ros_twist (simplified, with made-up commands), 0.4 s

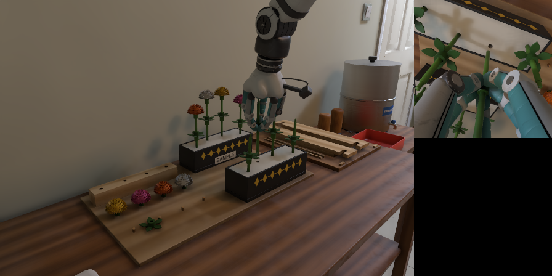R 575 -272 186, 18 -14 -97, 81 58 6, 8, tips 0 -11 147, 11 -3 147, 8 10 147, -8 11 147, -11 -4 146. Base. Camera 278 477 441, 49 -80 -34, -86 -51 -2

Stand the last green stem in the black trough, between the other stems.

twist: {linear: {x: 0.000, y: -0.004, z: -0.029}, angular: {x: 0.09, y: 0.00, z: 0.00}}
gripper: {position: 0.000}
thumb: {thumb_x: 0.000, thumb_y: 0.000, thumb_z: 0.000}
index: {index_x: 0.000, index_y: 0.000, index_z: 0.000}
middle: {middle_x: 0.000, middle_y: 0.000, middle_z: 0.000}
ring: {ring_x: 0.000, ring_y: 0.000, ring_z: 0.000}
little: {little_x: 0.000, little_y: 0.000, little_z: 0.000}
cmd_vel: {linear: {x: 0.000, y: 0.000}, angular: {z: 0.000}}
